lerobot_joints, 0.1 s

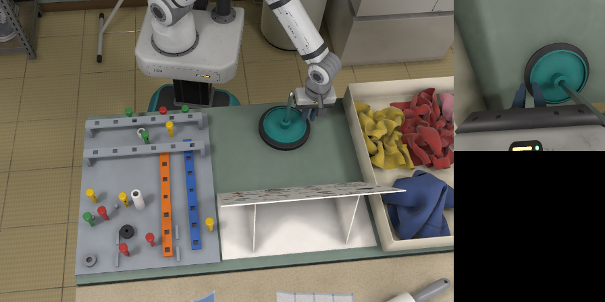R joints -59 33 100 -1 48 47, 339 465 53, 1 -3 -100, 22 -97 3, 14. Torso joints 470. Camera 1157 313 1208, -50 -6 -87, -13 99 1
{"j1.pos": -59.4, "j2.pos": 33.4, "j3.pos": 100.1, "j4.pos": -1.4, "j5.pos": 47.6, "j6.pos": 47.5, "grip.pos": 13, "t1.pos": 469.8}

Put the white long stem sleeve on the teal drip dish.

{"j1.pos": -60.1, "j2.pos": 30.6, "j3.pos": 96.4, "j4.pos": -1.3, "j5.pos": 54.1, "j6.pos": 47.9, "grip.pos": 13, "t1.pos": 469.9}
